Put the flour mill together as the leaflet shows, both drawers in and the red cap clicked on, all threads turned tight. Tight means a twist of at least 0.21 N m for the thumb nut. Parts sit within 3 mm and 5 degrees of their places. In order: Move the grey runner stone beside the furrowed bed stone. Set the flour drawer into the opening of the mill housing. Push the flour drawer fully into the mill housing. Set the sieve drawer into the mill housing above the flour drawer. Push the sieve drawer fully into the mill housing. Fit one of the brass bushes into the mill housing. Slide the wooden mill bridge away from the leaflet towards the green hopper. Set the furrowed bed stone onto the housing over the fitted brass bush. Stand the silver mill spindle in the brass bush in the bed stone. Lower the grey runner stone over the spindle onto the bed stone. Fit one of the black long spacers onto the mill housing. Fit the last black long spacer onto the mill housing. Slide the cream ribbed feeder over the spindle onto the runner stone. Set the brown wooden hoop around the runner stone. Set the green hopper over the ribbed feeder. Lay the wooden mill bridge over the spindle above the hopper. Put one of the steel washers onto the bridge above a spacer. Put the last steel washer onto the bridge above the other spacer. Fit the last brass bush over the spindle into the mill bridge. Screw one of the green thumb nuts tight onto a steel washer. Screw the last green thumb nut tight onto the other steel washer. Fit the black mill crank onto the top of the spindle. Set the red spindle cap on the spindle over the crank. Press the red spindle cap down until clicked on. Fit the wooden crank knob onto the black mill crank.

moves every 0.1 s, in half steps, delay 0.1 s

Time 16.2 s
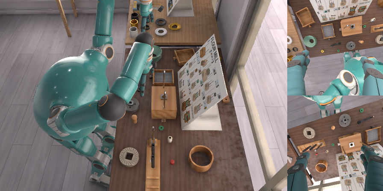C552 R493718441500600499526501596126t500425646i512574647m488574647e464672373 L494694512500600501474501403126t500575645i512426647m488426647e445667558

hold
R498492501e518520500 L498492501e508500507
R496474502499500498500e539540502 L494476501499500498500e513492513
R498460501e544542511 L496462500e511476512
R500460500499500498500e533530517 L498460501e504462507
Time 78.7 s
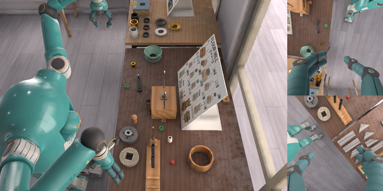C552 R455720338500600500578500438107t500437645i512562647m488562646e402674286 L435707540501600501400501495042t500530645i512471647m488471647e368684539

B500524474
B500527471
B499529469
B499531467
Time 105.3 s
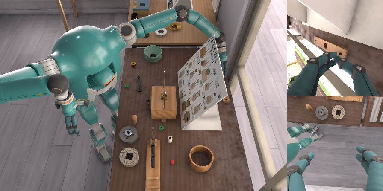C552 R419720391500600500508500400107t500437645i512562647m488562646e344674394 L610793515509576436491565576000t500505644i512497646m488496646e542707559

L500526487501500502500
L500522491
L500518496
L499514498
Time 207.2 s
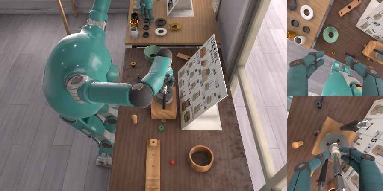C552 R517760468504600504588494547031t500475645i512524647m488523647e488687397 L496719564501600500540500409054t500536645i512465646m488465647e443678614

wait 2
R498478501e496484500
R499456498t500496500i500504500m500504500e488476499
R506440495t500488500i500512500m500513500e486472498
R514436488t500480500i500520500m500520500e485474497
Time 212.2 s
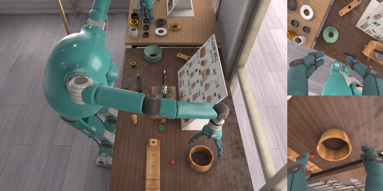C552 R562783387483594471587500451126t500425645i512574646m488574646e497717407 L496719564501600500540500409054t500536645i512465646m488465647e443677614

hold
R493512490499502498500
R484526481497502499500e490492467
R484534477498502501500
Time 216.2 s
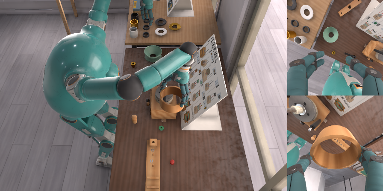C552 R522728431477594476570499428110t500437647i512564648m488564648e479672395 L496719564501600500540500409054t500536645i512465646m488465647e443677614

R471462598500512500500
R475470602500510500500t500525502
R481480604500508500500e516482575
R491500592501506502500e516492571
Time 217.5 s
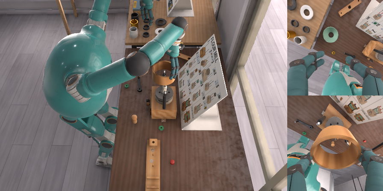C552 R515725468474594479562499421110t500437647i512564648m488564648e485668420 L496719564501600500540500409054t500536645i512465646m488465647e443678614

R509534504502500499500
R505546502
R502552499
R500550500e510516497
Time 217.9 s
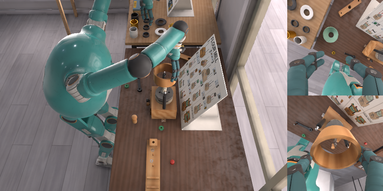C552 R517732469474594480562500421110t500437647i512564648m488564648e487671420 L496719564501600500540500409054t500536645i512465646m488465647e443678614

R500540500e506510499
R500528500
R500520500
R500520500
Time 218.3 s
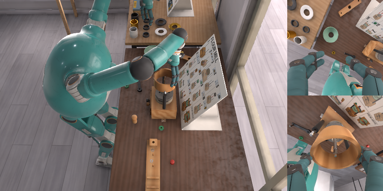C552 R517741469474594480562500421110t500437647i512564648m488564648e489674420 L496719564501600500540500409054t500536645i512465646m488465647e443677614

R500530500
R500544500
R502552499
R503552501
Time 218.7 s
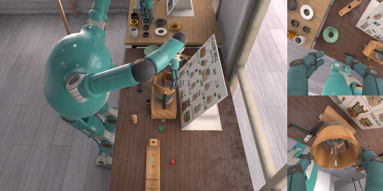C552 R517748469474594480562500421110t500437647i512564648m488564648e491677420 L496719564501600500540500409054t500536645i512465646m488465647e443677614

R500544500
R500532500e506510504
R500522500499502498500e503504505
R500516500e504504503
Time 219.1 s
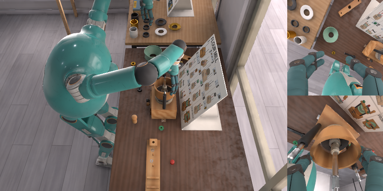C552 R517758469474594480562500421110t500437647i512564648m488564648e493682420 L496719564501600500540500409054t500536645i512465646m488465647e443677614

R502514499e503506501
R502512499
hold
R500502500
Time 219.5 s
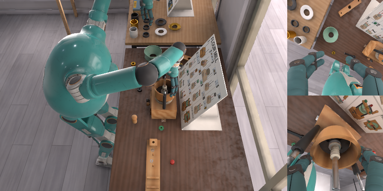C552 R517761469474595480561500421110t500437647i512564648m488564648e493683420 L496719564501600500540500409054t500536645i512465646m488465647e443677614

hold
hold
R497508499500498500500
R496516500
R496518500
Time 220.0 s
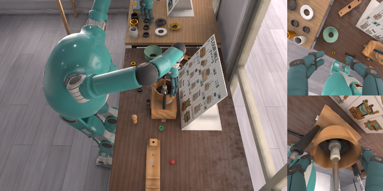C552 R517761469474595480561500421110t500437647i512564648m488564648e494683420 L496719564501600500540500409054t500536645i512465646m488465647e443677614

R498516501
R500514500
R500514500
R500518500
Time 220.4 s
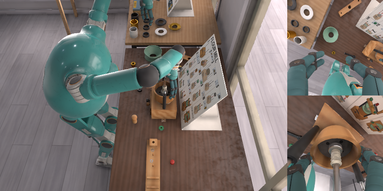C552 R517766469474595480562500421110t500437647i512564648m488564648e494685420 L496719564501600500540500409054t500536645i512465646m488465647e443677614

R500522500
R500520500
R500514500
R500506500
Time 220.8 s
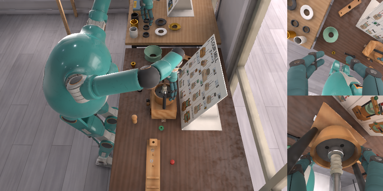C552 R517770469474595480562500421110t500437647i512564648m488564648e495687420 L496719564501600500540500409054t500536645i512465646m488465647e443677614

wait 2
R500502500
Rt500519502i500484503m500484503
Rt500506501i500495501m500495501
Rt500499500i500501500m500501500
Rt500498500i500502500m500502500
R500500500t500497500i500503500m500503500
Rt500497501i500503501
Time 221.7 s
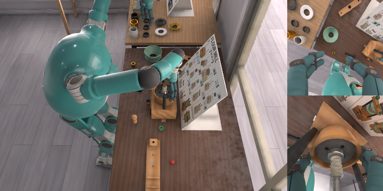C552 R516771469474595480562500421115t500435646i512567647m488567647e495688420 L496719564501600500540500409054t500536645i512465646m488465647e443677614

Ri500501501m500502501
Rt500497500i500500499m500501500
Rt500497499i500500499
hold
Rt500498499i500502499m500501499
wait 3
L501502502
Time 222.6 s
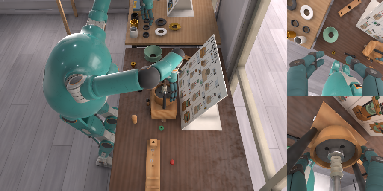C552 R516771469475595480562500421124t500429646i512570647m488570647e495688420 L496719564501600500540500409054t500536645i512465646m488465647e443677614

L503504505502502499500
L504508507
L505510511499504498500
L507514514499506498500e492504506
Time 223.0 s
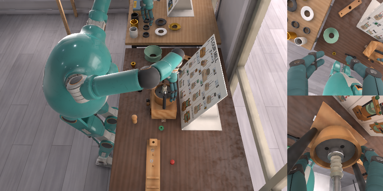C552 R516771469475595480562500421124t500429646i512570647m488570647e495688420 L497720566501600501539500408054t500536645i512465646m488465647e443678615

L506516517501506497500e491502505
L507518519503506496500e491504505
L508524521502508499500e493508508
L509526522502510499500e493510508
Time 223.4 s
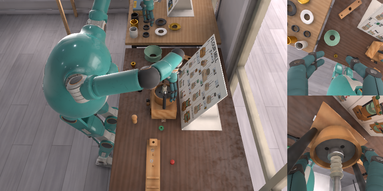C552 R516771469474595480562500421124t500429646i512570647m488570647e495688421 L498724570503600501535500406054t500536645i512465646m488465647e441679616

L510528524501512497500e491510509
L510532524501512497500e494514510
L509534522502514499500e494514510
L507538523502516499500e496516509
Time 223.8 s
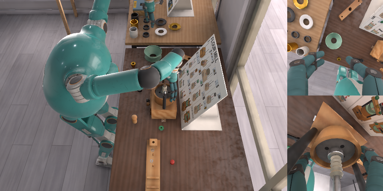C552 R516770469475595480562500421124t500429646i512570647m488570647e495687421 L501731575504600502526500403054t500536645i512465646m488465647e440682618

L508538521500516500500e496518511
L509540518500518500500e498516510
L506546517500520500500e500516509
L505544513500522500500e500518509
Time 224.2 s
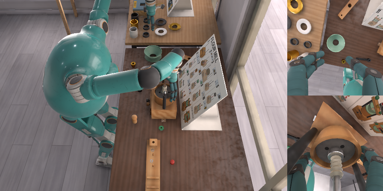C552 R516771469475595480562500421124t500429646i512570647m488570647e495687420 L502740579504600501513501401054t500536645i512465646m488465647e439685620

L505544509500522500500e502518508
L504546507500524500500e505518506
L504544504500524500500
L503544501500524500500
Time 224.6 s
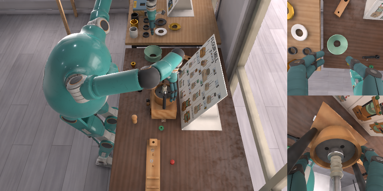C552 R517770469475595480562500421124t500429646i512570647m488570647e495687420 L503749581504600501495501400054t500536645i512465646m488465647e439689622

L499544498501524502500
L500538496501524502500
L499536494501524502500
L497534495500522500500
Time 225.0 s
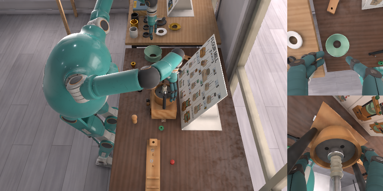C552 R516771469475595480562500421124t500429646i512570647m488570647e495687421 L504759580502600500477501403054t500536645i512465646m488465647e441693623

L497532495500522500500
L496528493498520501500e510506497
L498524492498518501500e508502498
L498520492500518500500e508500498
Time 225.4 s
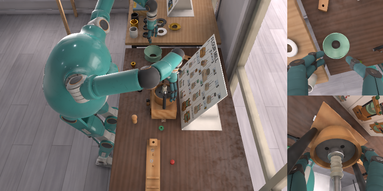C552 R516771469475595480562500421124t500429646i512570647m488570647e495687421 L503765579502600500462500407054t500536645i512465646m488465647e443695624

L496520493501516502500
L496516497501512502500
L497512499500508500500
L498506496500506500500
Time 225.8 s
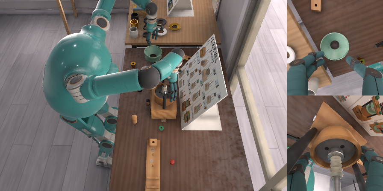C552 R516771469475595480562500421124t500429646i512570647m488570647e495687421 L503769578501600500452501412054t500536645i512465646m488465647e445696624

hold
hold
hold
R500476500 L500514500t500507500i500493500m500493500
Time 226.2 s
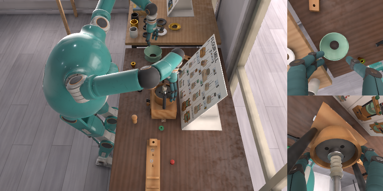C552 R516771469475595480562500421124t500429646i512570647m488570647e495687421 L502769577501600500451501413054t500536645i512465646m488465647e445696624

R500448500 L500530500t500515500i500485500m500485500
R500426500e485460497 L500542500t500523500i500477500m500478500
R498414501e479454499 L499546503t500523500i500474500m500474499
R498410501 L499536503t500523500i500475499m500475499
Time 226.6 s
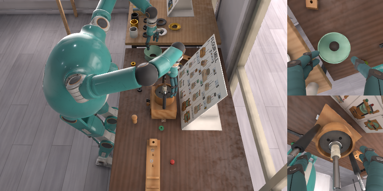C552 R517758469475595480562500421124t500429646i512570647m488570647e493682420 L503776577501600500451500413089t500554646i512447647m488448647e446698624

R496412496 L500524500t500516500i500484499
R486420471502502499500 Li500491499
R473430446502506499500 Lt500505499i500497500
R461446423504512496500e448460414 Lm500499500
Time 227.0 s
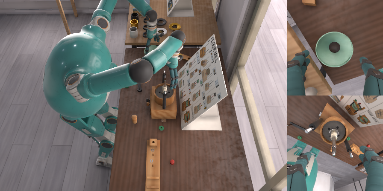C552 R515740465475595481561500421124t500429646i512570647m488570647e488674416 L503781578501600500451500413126t500573646i512426646m488427646e448700624

R452462410505518493500 L499500498t500501500
R449468405506522490500
R451470404506524490500
R451472404506524490500
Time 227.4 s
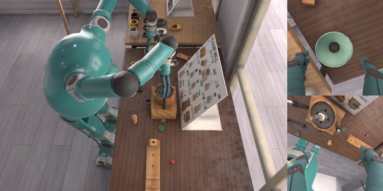C552 R505731446480597488549500413124t500429646i512570647m488570647e475667395 L502781577501600500451500413126t500575645i512426646m488426646e448700624

R449472405505524488500e406510402
R449472403505524488500e401520411
R449474405504524489500e403534419
R450476402504524489500e406550424
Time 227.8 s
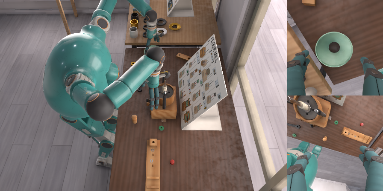C552 R494725424487599496532501405124t500429646i512570647m488570647e454670373 L502781577501600500451500413126t500575646i512426646m488426646e448700624

R451476404503524487500e411560435
R449480405501522488500e411566444
R452486405500520491500
R456492413501518493500
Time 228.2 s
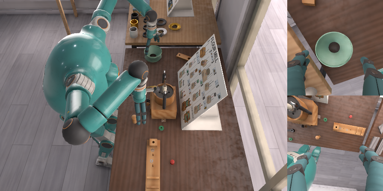C552 R483720403497600500515501401124t500429646i512570646m488570647e434683357 L502781577501600500451500413126t500575646i512426646m488426646e448700624

R463500427500512496500
R473508446498506496500
R484512468e469516496
R494508483
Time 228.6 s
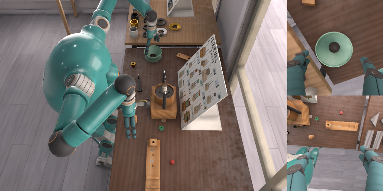C552 R476720390501600501507501400124t500429646i512570646m488570647e419695352 L502781577501600500451501413126t500575646i512426646m488426646e448700624

hold
hold
hold
L509514500
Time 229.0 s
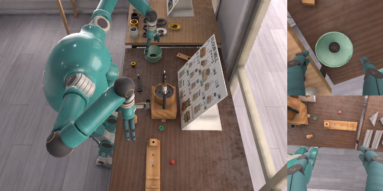C552 R475721388500600500507500400124t500429646i512570646m488570647e417695352 L502781577501600500451500413126t500575646i512426646m488426646e448700624

L513530500
L511538499501500502500e524512495
L504536500e515510499
L502528499e509512500
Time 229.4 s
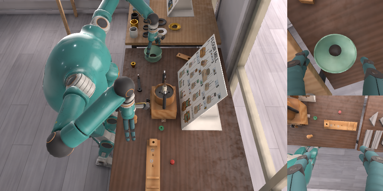C552 R476721388500600500507500400124t500429646i512570646m488570647e417695352 L504786577500600501451500413126t500575646i512426646m488426646e451702623

R498500501 L498522501
L499512498
L500502500
hold
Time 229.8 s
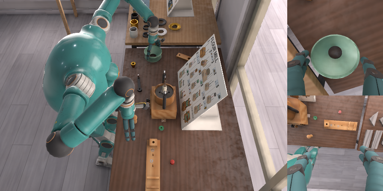C552 R475721388500600500507500400124t500429646i512570646m488570647e417695352 L504791577500600501451501413126t500575646i512426646m488426646e453704623

hold
Lt500496500i500505500m500505500
Lt500490500i500509500m500509500
Lt500493502i500506502m500506502
Lt500499500i500502500m500502500
Lt500499501i500503501m500504501
Lt500485503i500513502m500514502
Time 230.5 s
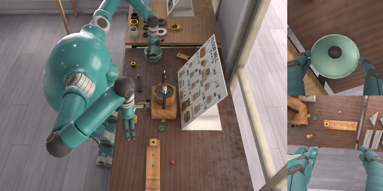C552 R475721388500600500507500400124t500429646i512570646m488570647e417695352 L504791577500600501451501413118t500569646i512433647m488433647e453704623

Lt500472504i500522503m500522503
Lt500468503i500524503m500524503
Lt500469502i500524502m500525502
Lm500524502
Lt500471502i500523502
Lt500473502i500522502m500522502
Lt500475503i500520503m500520503
L500498500t500478503i500518503m500518503
L501482497t500479503i500516503m500516503
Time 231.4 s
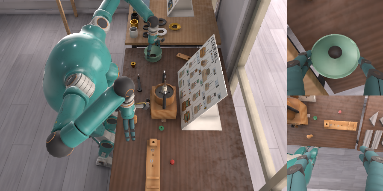C552 R475721388500600500507500400124t500429646i512570646m488570647e417695352 L504791577500600501451501413114t500566647i512436647m488436647e453704623

L504460494t500480503i500515502
L510436484500504500500t500481503m500516502
L517422471500508500500
L527418455500512500500
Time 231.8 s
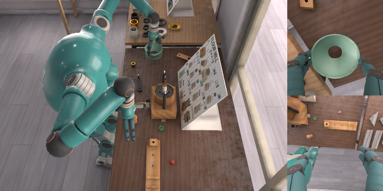C552 R475721388501600500507500400124t500429646i512570646m488570647e417695352 L506781575500600501449501414114t500566647i512436647m488435647e452702623

L530422440500514500500t500482503m500515503
L532426430500518500500i500514503
L531432424501520502500i500514502m500514502e576504464
L528434418501522502500t500483503
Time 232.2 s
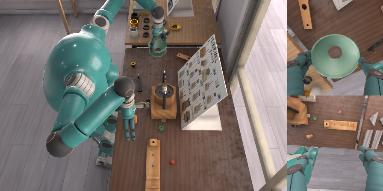C552 R475721388500600500507500400124t500429646i512570646m488570647e417695352 L512764561501600500439501421114t500566647i512435647m488435647e461703619

L525436416502522499500
L522438415500522500500
L520442416500522500500
L519442414500522500500
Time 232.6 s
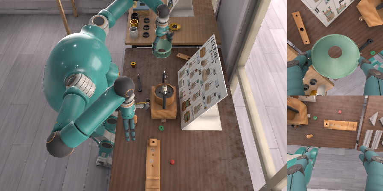C552 R475721388500600500507500400124t500429646i512570646m488570647e417695352 L518750543500600501427501432114t500567647i512436647m488435647e478703608

L516442411500522500500e560478427
L513444410500522500500
L510446410500522500500e544462419
L507448407500522500500t500484502i500513502m500513502e534452420
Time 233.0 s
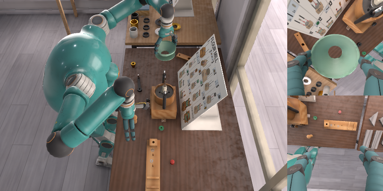C552 R475721388500600500507500400124t500429646i512570646m488570647e417695352 L521738523500600501416501445114t500567647i512436647m488435647e492699592

L507448407499520498500e524444418
R500500500 L504450406500520500500e522452410
L500452406500522500500t500484503i500512502e514452412
L497456405499522498500e508454411
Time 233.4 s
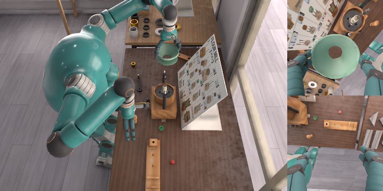C552 R475721388501600500507500400124t500429646i512570646m488570647e418695352 L522726503500600502409501459114t500567646i512436647m488436647e498688573

L493460403499520498500e504466406
L489468398500516500500e502476402
L484480403500514500500t500485503i500511502m500511502e500486406
L481496413497512499500e498494425
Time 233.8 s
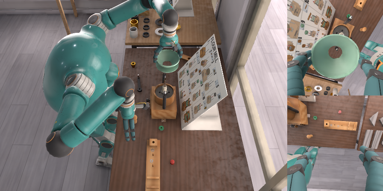C552 R475721388500600500507500400124t500429646i512570646m488570647e417695352 L520719484500600502404501471114t500567646i512436647m488436647e500680552

L480514429497508499500
L485522456
L491526478500502500500
L498516492
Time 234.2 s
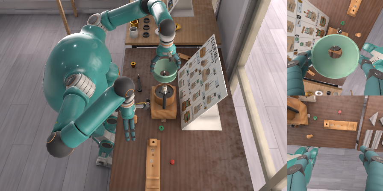C552 R475721388501600500507500400124t500429646i512570646m488570647e418695352 L516722468501600502403501477115t500567646i512436647m488436647e499680539

hold
hold
hold
L502514504497500499500
L504532507496500500500
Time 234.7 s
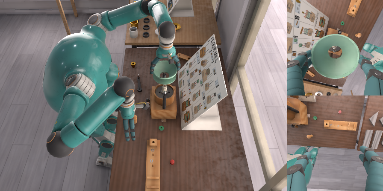C552 R475721388501600500507500400124t500429646i512570646m488570647e417695352 L516723467501600501402501478115t500567646i512436647m488436647e500681538

L503546505
L501552502
L500554500
L500550500
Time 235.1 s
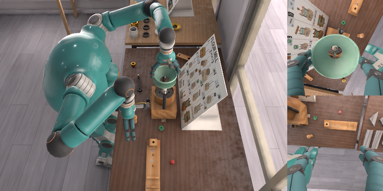C552 R475721388500600500507500400124t500429646i512570646m488570647e417695352 L517734468501600500402501478115t500567646i512436647m488436647e502686541

L500538500
L500526500
L500522500
L500528500
